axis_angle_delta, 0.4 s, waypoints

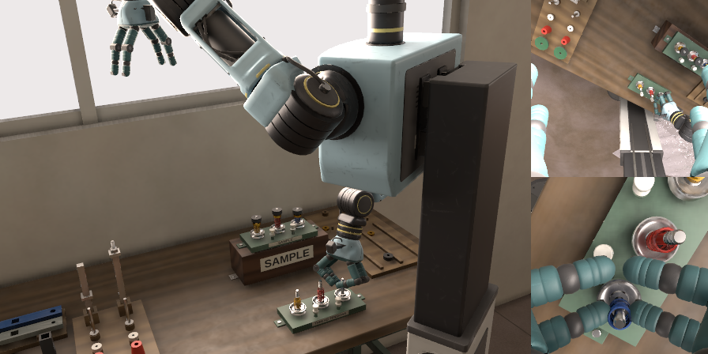R 182 -64 53, 0 40 -92, 100 0 0, 4, tips 19 -10 106, 19 10 106, -19 14 109, -19 -14 109. L 559 115 606, 0 0 -100, 0 -100 0, 112, tips 19 66 131, 19 -66 131, -19 -66 131, -19 66 131. Base. Camera -323 847 777, 57 -73 -37, -80 -59 -5

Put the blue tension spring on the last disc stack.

right position: 0.0 0.0 -1.6; rotation: -0.56 -0.81 -0.17 0.1; gripper: 2.0; thumb: 0.0 -1.0 0.2; index: 0.0 1.0 0.3; middle: 0.0 0.5 -0.1; ring: 0.0 -0.5 -0.1
base: 0.0 0.0 0.0
